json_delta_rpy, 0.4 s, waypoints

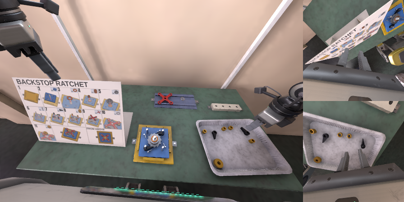R 343 -414 101, 0 1 -100, 53 -85 -1, 28. L 345 304 331, 0 0 -100, -73 -68 0, 30. Base. Head 4 50. Camera 117 5 501, 64 4 -77, 7 -100 0

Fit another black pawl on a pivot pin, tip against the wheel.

{"right": {"position": {"x": 3.5, "y": -41.4, "z": -50.8}, "rotation": {"roll": -0.6, "pitch": 0.0, "yaw": -12.2}, "grip": 0.29}, "left": {"position": {"x": 0.2, "y": -0.3, "z": 0.1}}, "head": {"pan": -0.2, "tilt": 0.0}}
